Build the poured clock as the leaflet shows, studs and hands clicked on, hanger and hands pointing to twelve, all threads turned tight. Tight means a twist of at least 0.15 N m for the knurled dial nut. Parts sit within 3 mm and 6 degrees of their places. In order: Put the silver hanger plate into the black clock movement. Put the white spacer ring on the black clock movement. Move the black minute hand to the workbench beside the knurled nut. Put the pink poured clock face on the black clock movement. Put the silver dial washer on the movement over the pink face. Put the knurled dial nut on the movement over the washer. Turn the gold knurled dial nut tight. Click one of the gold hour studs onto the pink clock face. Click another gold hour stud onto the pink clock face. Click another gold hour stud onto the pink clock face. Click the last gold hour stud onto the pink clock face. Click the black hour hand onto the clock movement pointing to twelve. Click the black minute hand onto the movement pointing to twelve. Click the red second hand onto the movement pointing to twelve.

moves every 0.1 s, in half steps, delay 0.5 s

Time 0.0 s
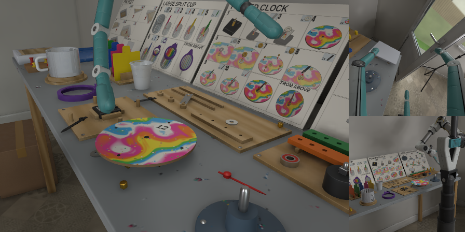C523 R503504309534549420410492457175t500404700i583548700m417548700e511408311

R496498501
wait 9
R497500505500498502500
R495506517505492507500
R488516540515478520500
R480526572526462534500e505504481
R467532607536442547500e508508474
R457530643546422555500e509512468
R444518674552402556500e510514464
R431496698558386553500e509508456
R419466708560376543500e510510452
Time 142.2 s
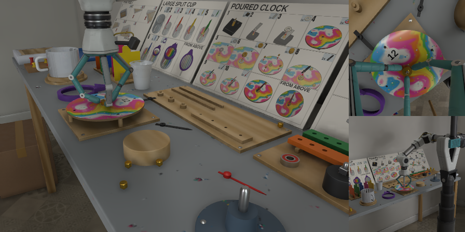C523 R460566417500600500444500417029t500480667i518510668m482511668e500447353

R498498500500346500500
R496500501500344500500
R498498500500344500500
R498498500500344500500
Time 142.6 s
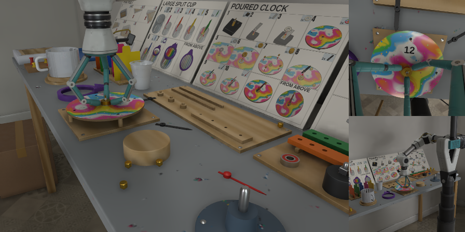C523 R460565417500600500533500406029t500480667i518510668m482511668e501449352

R498498500500344500500e502506498
R498498500500344500500
R498498500500344500500
R498498500498344500500
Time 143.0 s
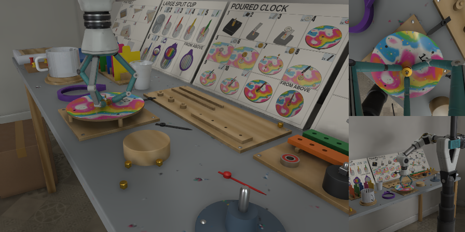C523 R460566417500600500591500459029t500480667i518510668m482511668e501450352

R498500500498344500500
R498498500500346500500
R496498501500346500500e500504500
R496498501500352500500
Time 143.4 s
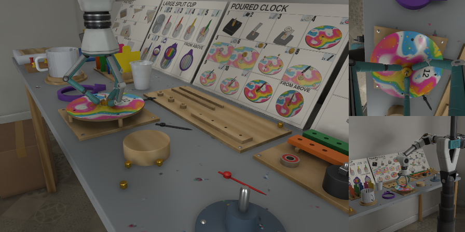C523 R460565417500600500592500539029t500480667i518510668m482511668e502450351

R496498501500390500500
R496498501500434500500
R498498500
hold
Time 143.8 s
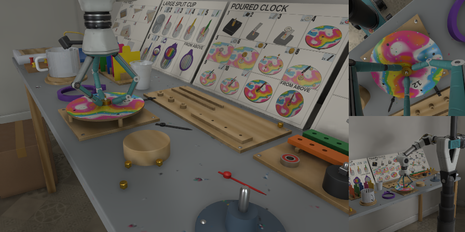C523 R461566417500600500544500590029t500480667i518510668m482511668e502452351

hold
hold
Rt500502501i497499500m502498500
Rt500504501i495498500m504497500
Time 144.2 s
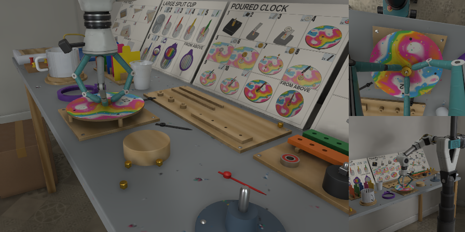C523 R460566417500600500479500598029t500480667i518510668m482511668e502452351

R498500500t500505500i495498500m504497500
Rt500506500i496497500m505498500
Rt500504497i496497497m504498497
Rt500510494i489493493m511494493
R496500501500504500500t500515489i483490488m517490488
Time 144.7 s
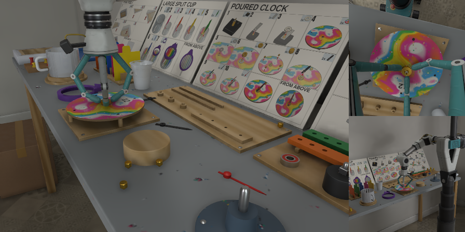C523 R460566417500600500477500597026t500481668i516510668m483510668e502452351

R498498500500522500500t500513492i484490490m515490491
R498498500500546500500
R498498500500584498500m515490491
R496498501500618498500i483491490
R496498501500640498500e497494505
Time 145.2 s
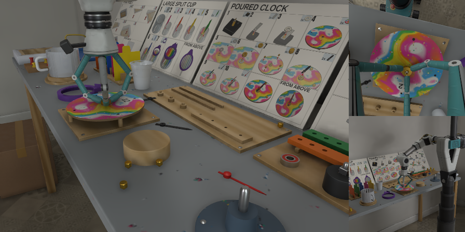C523 R460566417500600500477500597019t500484667i514508667m486508667e502452351

R496498501500650500500
R496498501500654500500
R498498500500656500500e498494502
R498498502500658500500
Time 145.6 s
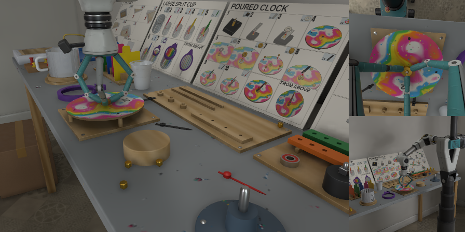C523 R461566417500600500503500600019t500485666i514508667m487509667e502452351

R498498502500658500500
R498498502500658500500
R498498502500654500500e498494502
R496498503500638500500
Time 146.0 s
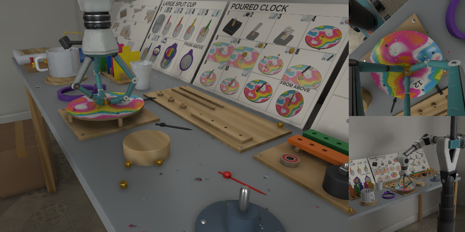C523 R460566417500600500572500569019t500485666i514508667m487509667e502451351

R496498503500618500500
R496498503500602500500
R496498503500594500500i482492489m514488490
R498498502500592500500
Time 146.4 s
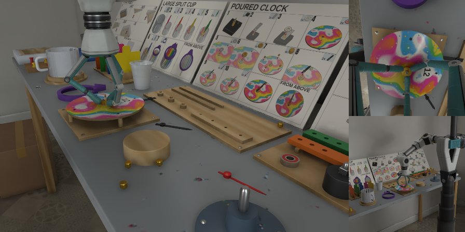C523 R461566417500600500600500493019t500485666i514508667m487509667e502450352

R498498502500592500500
R498496502500592500500
R498496502500592500500e498492502
R496496503500590500500
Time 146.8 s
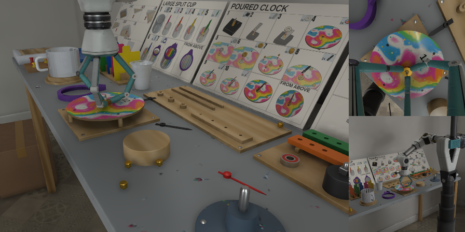C523 R460566417500600500580500440019t500485666i514508667m487510667e501449352

R498498502500590500500
R498498502500590500500
R498498502500590500500
R498496502500590500500
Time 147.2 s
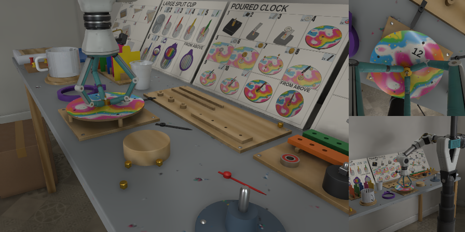C523 R460566417500600500538500407019t500485666i514508667m487509667e501449352

R498496502500592500500t500511494i481494489m513486491
R498496502500592498500
R498498502500588498500e495490507
R496498501500488500500
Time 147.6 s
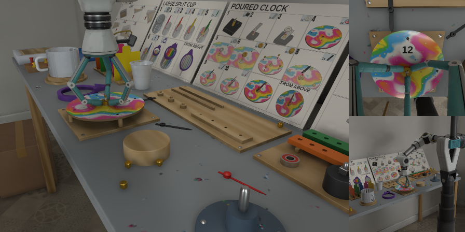C523 R460566417500600500491500400019t500485666i514507667m488510666e501448353

Ri478498488m512484490
hold
hold
hold
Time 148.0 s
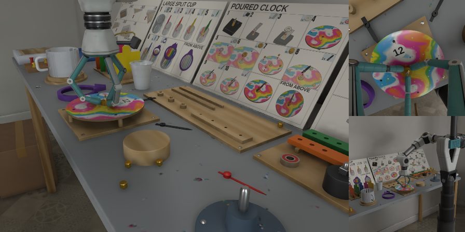C523 R461566417500600500447500415019t500485666i515505667m487510667e500447353

R492498503500510500500
R492498503500524500500t500510495i481498489
R492498503500534500500
R492498503500538498500
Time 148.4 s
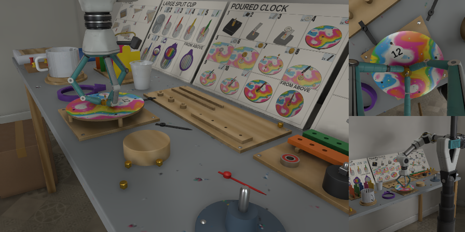C523 R461566417500600500455500411019t500485666i513506667m485509667e501447353

R493498505500540498500i479499489m514484490
R493498505500540498500
R493498505500530500500t500509496i479501488m513484490
hold
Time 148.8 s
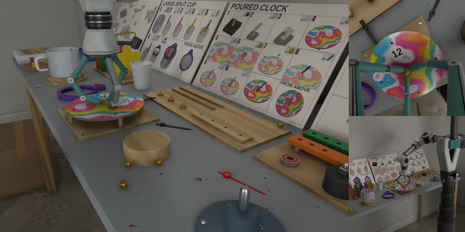C523 R461566417499600500452500412019t500486666i514506667m485509667e501447353

hold
Rt500508496i478502489m511482490
Ri479502489
hold
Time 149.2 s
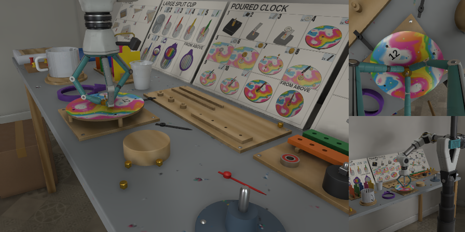C523 R461566417500600500433500425019t500486666i515505667m486511667e500447353

R496498501m511482490
Rt500508497i481500490
Rm515488491
Ri484496491m516489490
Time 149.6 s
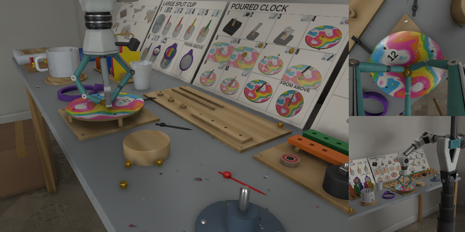C523 R461566417500600500430500429019t500486666i515505667m486511667e500447353

R498498500500500500500
hold
hold
Rt500508496i485495491m517490490
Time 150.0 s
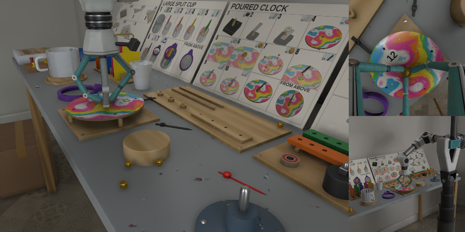C523 R461566417499600500429500429019t500486667i511510666m482506667e501447353

R498498500500500500500
hold
Rm518491490
hold
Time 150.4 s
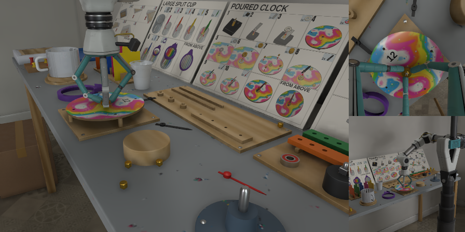C523 R461566417499600501429500429019t500486667i510510666m482506667e501447352

hold
Rt500504498i492497496m511495495
Rt500501500i499500500m501499500
Rt500499500i501500500m499500500
Rt500498500i501501500m499500500
Rt500498500i502501500m498500500
Rt500498500i502502500m498501500
